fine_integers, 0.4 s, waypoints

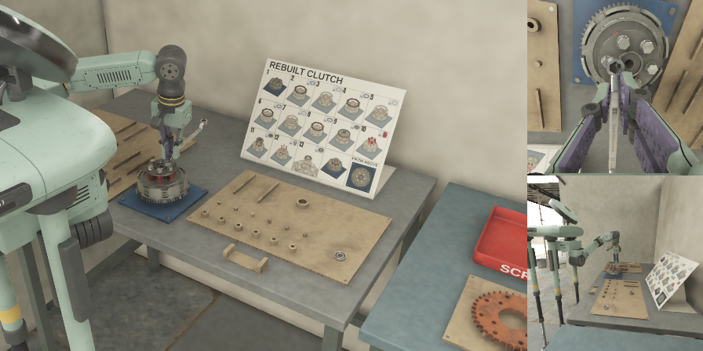R 575 81 131, 5 12 -99, -28 95 10, 10. Base. Camera -301 -855 856, 68 50 -53, 61 -79 3
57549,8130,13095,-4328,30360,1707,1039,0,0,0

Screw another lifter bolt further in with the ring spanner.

56055,10900,13164,-17622,25703,2042,0,-1,3,0
